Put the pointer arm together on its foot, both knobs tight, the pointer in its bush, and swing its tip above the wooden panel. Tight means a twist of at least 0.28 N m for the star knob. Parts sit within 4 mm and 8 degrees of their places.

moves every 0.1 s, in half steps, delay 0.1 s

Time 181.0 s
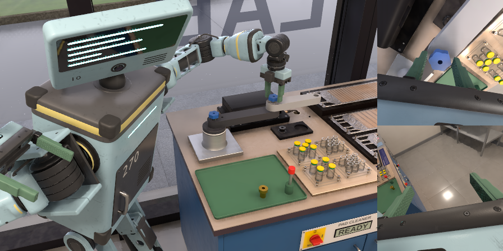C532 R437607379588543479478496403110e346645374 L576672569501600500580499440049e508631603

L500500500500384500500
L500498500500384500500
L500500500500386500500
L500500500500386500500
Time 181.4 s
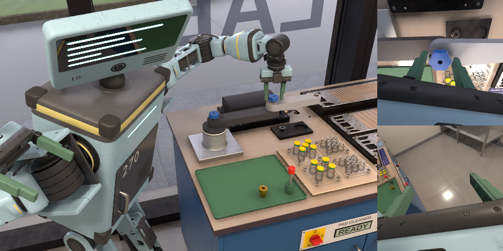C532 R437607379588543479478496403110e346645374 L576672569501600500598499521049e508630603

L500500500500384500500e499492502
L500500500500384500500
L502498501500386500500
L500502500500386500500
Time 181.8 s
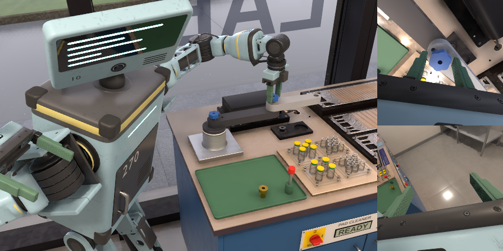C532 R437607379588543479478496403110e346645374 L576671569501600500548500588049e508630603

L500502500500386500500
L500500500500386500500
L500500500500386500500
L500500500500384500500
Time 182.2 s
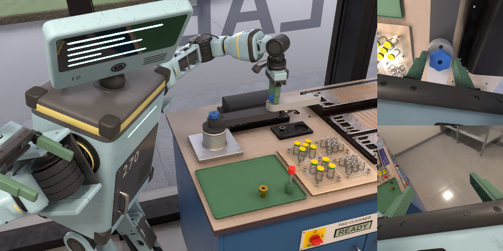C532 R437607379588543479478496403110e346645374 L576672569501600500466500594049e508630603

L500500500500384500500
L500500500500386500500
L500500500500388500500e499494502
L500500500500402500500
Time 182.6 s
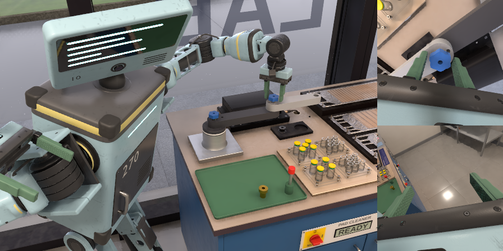C532 R437607379588543479478496403110e346645374 L576672569501600500407501536049e508630603

L500498500500424500460
L498500499500456500460
L500500500500484500460
L500500500500498500490
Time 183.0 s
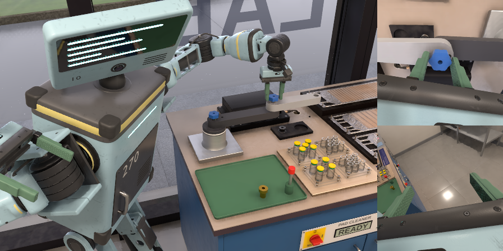C532 R437607379588543479478496403110e346645374 L576672569501600500401501490038e508630603

L500500500500502500490
L500500500500502500490
hold
hold
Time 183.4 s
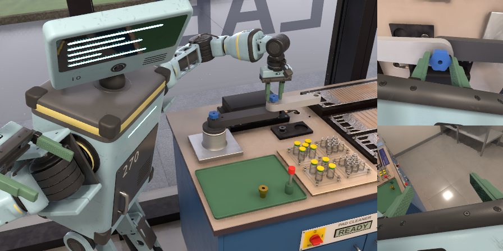C532 R437607379588543479478496403110e346645374 L576672569501600500400501490038e508630603

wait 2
L500500500500538500500
L500500500500576500500
L500500500500600500500
L500500500500608500500
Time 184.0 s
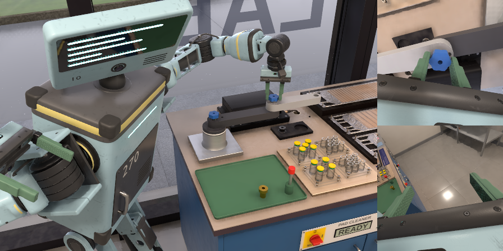C532 R437607379588543479478496403110e346645374 L576672569501600500407501536038e508630603

L500500500500614500500
L500500500500616500500
L500500500500616500500e497494503
L500500500500614500500
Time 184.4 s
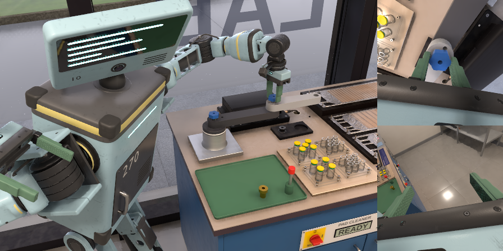C532 R437607379588543479478496403110e346645374 L576672569501600500466500594038e508630603

L500500500500614500500
L500500500500614500500
L500500500499614502500
L500500500499614502500
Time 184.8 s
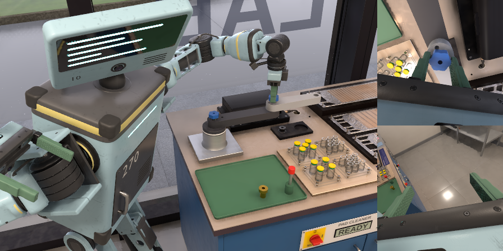C532 R437607379588543479478496403110e346645374 L576672569501600500548499588038e508630603

L500500500499616502500
L500500500499616502500
L500500500499614502500e499492502
L500500500499614502500
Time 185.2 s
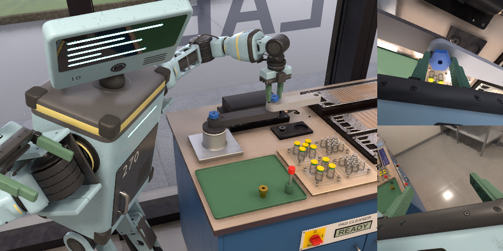C532 R437607379588543479478496403110e346645374 L576672569501600500598499522038e508630603

L500500500499616502500
L500500500499616502500
L500500500499614502500
L500500500499614502500
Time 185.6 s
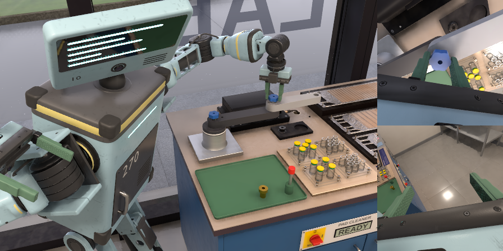C532 R437607379588543479478496403110e346645374 L576672569501600500580499440038e508630603

L500500500500612500500
L500500500500604500500
L500500500500592500500
L500500500500568500500
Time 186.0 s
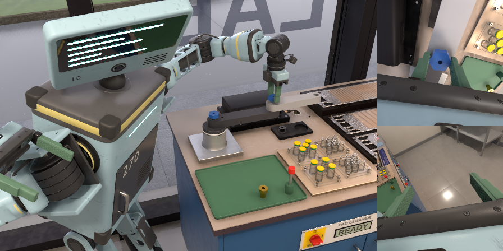C532 R437607379588543479478496403110e346645374 L576672569501600500517499401038e508631603

L500500500500544500500
L500500500500522500500
L500500500500510500500
hold
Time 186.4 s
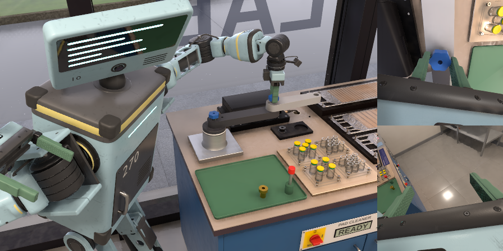C532 R437607379588543479478496403110e346645374 L576672569501600499499500400038e508631603

hold
L500500500500504500520
hold
hold
hold
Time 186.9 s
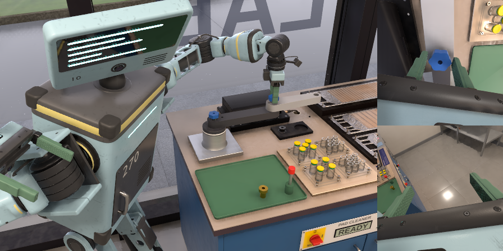C532 R437607379588543479478496403110e346645374 L576672569501600500497500400058e508631603

L500494500
L500474500
L497454490500502500500e506484496
L488452456499506497500
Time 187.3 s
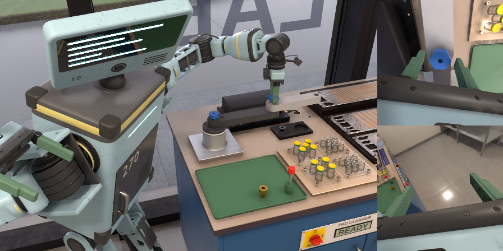C532 R437607379588543479478496403110e346645374 L576668569501600499497499400058e508629603

L477462419497512492500
L471482395496516490500
L469498386494516489487
L466518382494516489500
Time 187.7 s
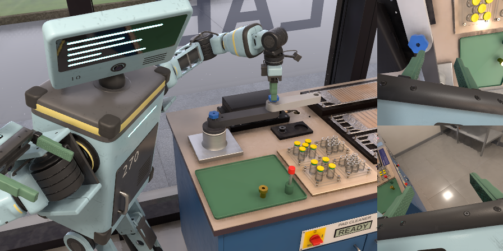C532 R437607379588543479478496403110e346645374 L571662551507600497487498401058e511627601

L465534384494516489500e525494480
L468546388494518489500e529494477
L469552390495518487500e536500469
L468556392495516487500e541502463
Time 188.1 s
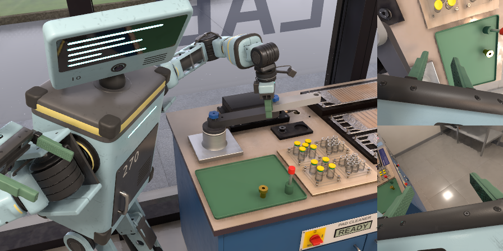C532 R437607379588543479478496403110e347645374 L564669526516598492474496403045e518627595

L468556392495516487500
L470558393495516487500
L469560395496516488500
L470562397496518488500
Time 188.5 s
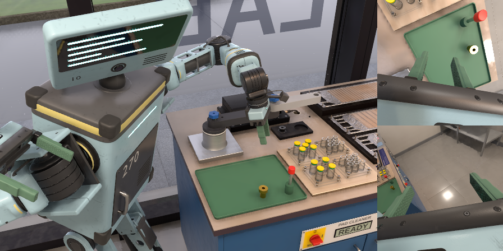C532 R437607379588543479478496403110e346645374 L558682503524596487463497407045e529628583

L473564401496516488500e552518424
L479562414496514488500e544520425
L487558432498512488500
L498552458499510491500
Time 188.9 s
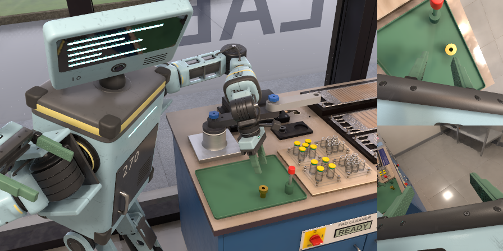C532 R437607379588543479478496403110e346645374 L553695483531594482452499412045e539633567

L506540479498506495500
L507522492
hold
L500500500
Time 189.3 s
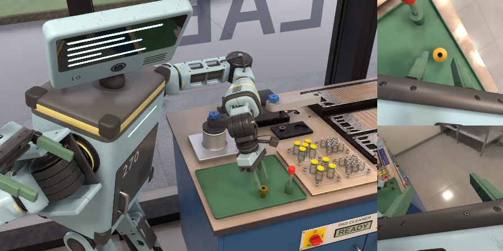C532 R437607379588543479478496403110e346645374 L553702478533592481449500414045e540636564

hold
hold
L502504501
L503508499
L503510497501500498500
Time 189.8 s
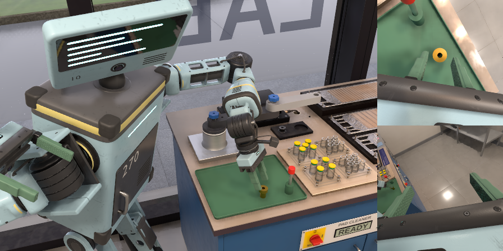C532 R437607379588543479478496403110e346645374 L553703478533592481449500414045e540637565

L503508497
L503508499
L503510499
L503510497
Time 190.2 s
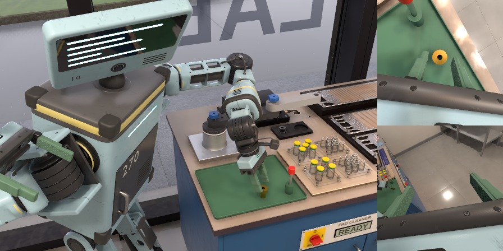C532 R437607379588543479478496403110e346645374 L554704478534592481449501414045e540638564

L503510497
L503510499
L503508499
L503504499
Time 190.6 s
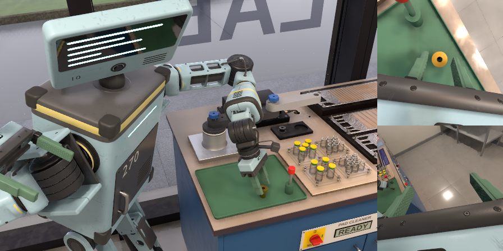C532 R437607379588543479478496403110e346645374 L555707478534592481449501414045e540639563

hold
hold
L500500500500500500460
L500500500500500500460
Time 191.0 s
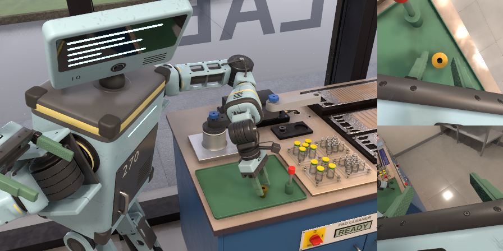C532 R437607379588543479478496403110e346645374 L555707477534592481449501414039e540639563

L500500500500500500461
hold
hold
L500486500
L501462503
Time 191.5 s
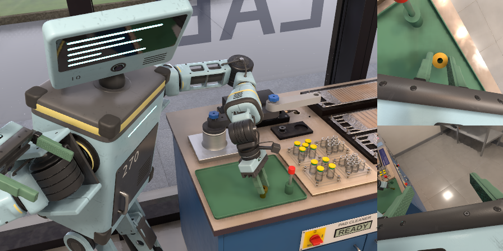C532 R437607379588543479478496403110e346645374 L555707477534592481449501414028e540638563

L510444517500496500500
L525438538500490500500
L539442559500484500500
L548444573500480500500
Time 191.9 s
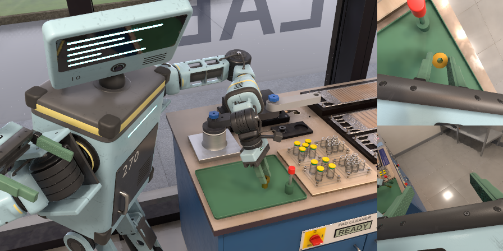C532 R437607379588543479478496403110e346645374 L559695483535592482453501412028e537633571

L553450582500478500500e464474561
L555452583500478500500
L554456585502478501500
L553460586502478501500
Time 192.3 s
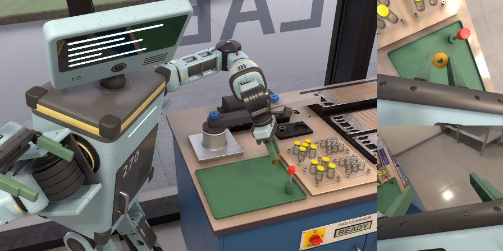C532 R437607379588543479478496403110e346645374 L570684501537592488468500405028e529629583

L555462587500478500500
L555466587500478500500
L557466588500478500500
L557468588500478500500e475492524
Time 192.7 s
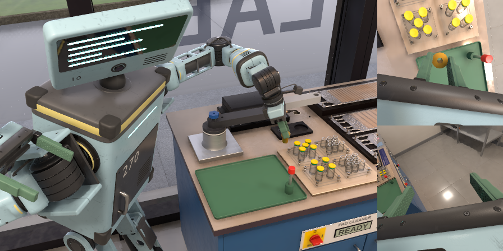C532 R437607379588543479478496403110e346645374 L582676520538592494484500401028e522628591

L557468588501478498500
L556468590501478498500
L556472590502478501500
L556472590500478500500
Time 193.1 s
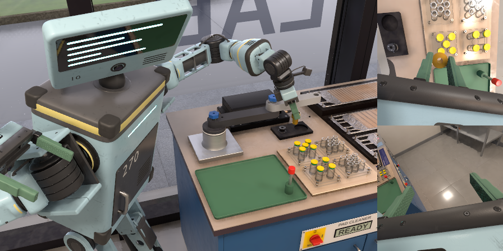C532 R437607379588543479478496403110e346645374 L594669539538592500501499400028e519627594

L556474590501478498500
L557478592501478498500
L558484591501478498500e507492492
L557492588503480499500e512488487
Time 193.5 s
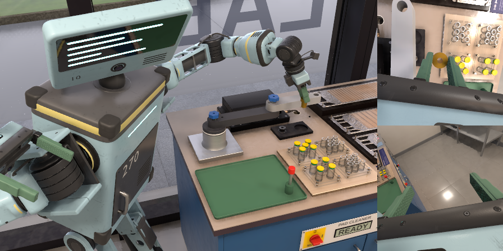C532 R437607379588543479478496403110e346645374 L606664559538592505517499401028e519626594

L549494576503482499500
L537498558501486498500
L521500532501492498500
L508500512
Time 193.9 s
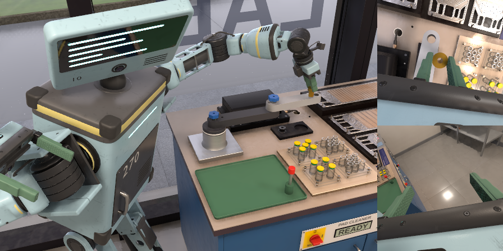C532 R437607379588543479478496403110e347645374 L615663574537592510529499404028e522625591

L502498501
hold
hold
L509500506
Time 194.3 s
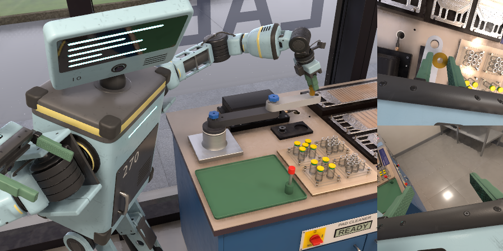C532 R437607379588543479478496403110e347645374 L615663575537592511529500404028e522625591

L519500516
L525500523
L526502526
L520506519501502498500
